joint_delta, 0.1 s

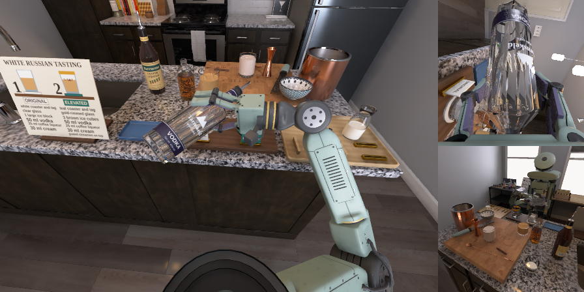R joints 73 60 -54 126 130 -64 49, 603 79 173, 13 98 -12, -14 14 98, 80. Torso joints 609. Base. Head 5 45. Camera 238 7 427, 71 6 -71, 9 -100 0

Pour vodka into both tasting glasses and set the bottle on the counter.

R483567526486472473442485 B500500500
